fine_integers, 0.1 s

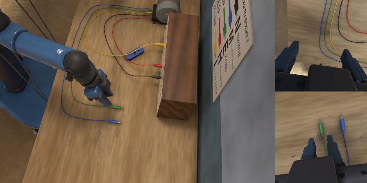R 541 -368 68, 37 -1 -93, -1 -100 0, 27. L 474 156 131, 0 0 -100, 0 -100 0, 94. Camera 651 -815 966, -1 48 -88, 99 11 5
54076,-36833,6808,30802,-179,5994,2670,47430,15626,13142,-31415,0,5,9400

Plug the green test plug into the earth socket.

54504,-36858,6110,30797,-173,5989,2669,47420,15640,13139,-31415,-19,11,9400
